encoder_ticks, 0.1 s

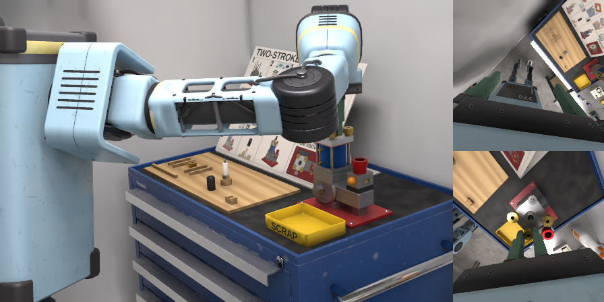R joints 70 91 -44 102 -86 106 163, 334 -551 176, 0 0 -100, 50 -87 0, 18. L joints 163 -2 -117 58 -25 106 -126, 361 -10 478, 0 0 -100, 0 -100 0, 110. Torso joints 507. Base. Camera -996 -889 558, 88 37 -29, 37 -93 -6
2847,3079,1547,3213,1069,3251,3899,18,3898,2027,721,2711,1765,3248,611,110,507,0,0,2048

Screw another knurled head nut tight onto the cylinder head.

2846,3080,1547,3211,1068,3250,3897,33,3898,2027,721,2711,1765,3248,611,110,507,0,0,2048
